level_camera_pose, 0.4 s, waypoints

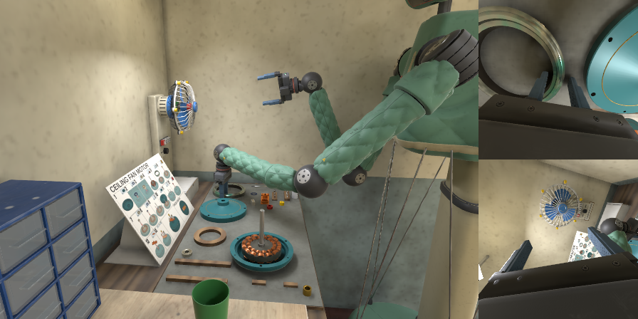R 103 56 1300, -97 17 19, 23 90 37, 110. L -78 550 1321, 0 100 0, -31 0 -95, 40. Base. Camera 1403, 0 27 96, 100 0 0
R526514575403517519523590537110 L481637580500600500469500405040 B500500500

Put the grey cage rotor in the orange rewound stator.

L481637580500600500470500405000
